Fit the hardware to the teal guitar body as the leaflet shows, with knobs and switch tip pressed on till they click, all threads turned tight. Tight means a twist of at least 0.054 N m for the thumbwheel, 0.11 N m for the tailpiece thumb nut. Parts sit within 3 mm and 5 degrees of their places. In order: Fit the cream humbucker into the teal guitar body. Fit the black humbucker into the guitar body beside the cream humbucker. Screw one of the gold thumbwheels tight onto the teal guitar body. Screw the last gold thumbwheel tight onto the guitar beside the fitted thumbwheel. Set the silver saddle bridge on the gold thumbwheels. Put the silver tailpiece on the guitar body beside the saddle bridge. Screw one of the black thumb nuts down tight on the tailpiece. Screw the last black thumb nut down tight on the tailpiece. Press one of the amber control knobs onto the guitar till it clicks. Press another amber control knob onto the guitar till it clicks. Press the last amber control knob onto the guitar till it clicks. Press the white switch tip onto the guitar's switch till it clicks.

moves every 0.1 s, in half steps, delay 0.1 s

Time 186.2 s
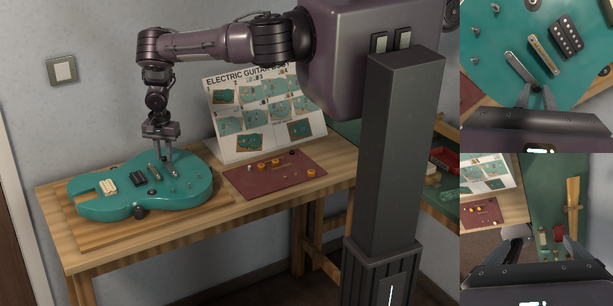C531 R622658667500600500593500537110e677569620 L439736632500600500402500518025e451621573

L500498497500388500500
L501498499500388500500
L503500497500390500500
L503500497500390500500
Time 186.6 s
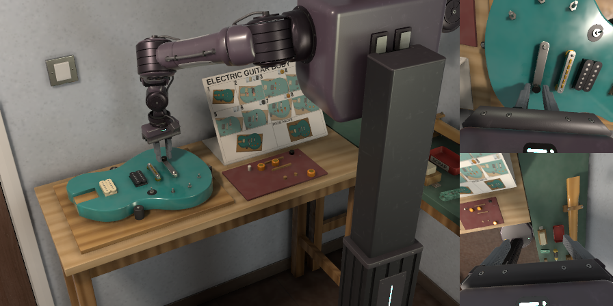C531 R622658667500600500593500537110e677569620 L439736632500600500422500438025e451626570

L500498497500390500500
L500498497500390500500
L501498499500390500500
L501498499500390500500e506514503
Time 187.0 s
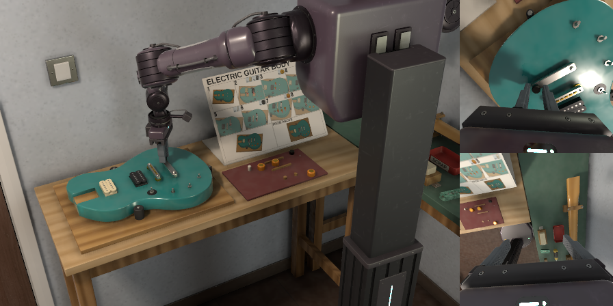C531 R622658667500600500593500537110e677569620 L439736632500600500505500400025e452631568

L501498499500390500500
L501498499500390500500
L501500496500390500500
L501500499500390500500
